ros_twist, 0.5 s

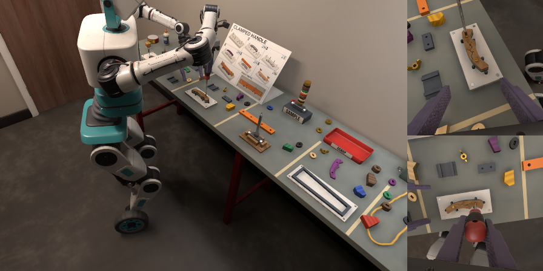R 455 37 206, 0 0 -100, 18 -98 0, 33. L 415 178 70, 14 -56 -82, -97 -25 0, 90. Base. Camera 155 -1097 889, 19 69 -70, 98 -21 5

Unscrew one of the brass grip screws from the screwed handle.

right_twist: {linear: {x: 0.000, y: 0.005, z: 0.003}, angular: {x: -0.01, y: 0.00, z: -1.73}}
right_gripper: {position: 0.000}
left_twist: {linear: {x: 0.000, y: 0.000, z: 0.000}, angular: {x: 0.00, y: 0.00, z: 0.00}}
left_gripper: {position: 0.090}
cmd_vel: {linear: {x: 0.000, y: 0.000}, angular: {z: 0.000}}
